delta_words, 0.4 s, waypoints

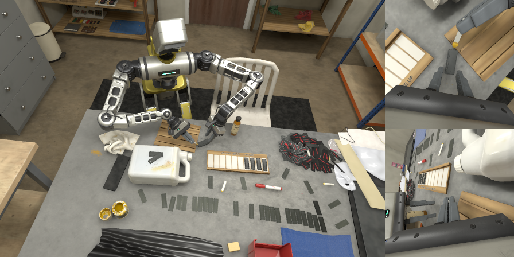R 44 1078 700, 69 61 -40, -72 61 -32, 1. L 140 1091 737, -32 94 -14, -41 -1 91, 32. Base. Camera 1848, 4 81 59, 100 -4 0

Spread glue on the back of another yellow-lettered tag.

R right 0 tipaway 0 close 1 L left 18 down 18 near 6 ccw 3 tipright 1 open 6 B500500500
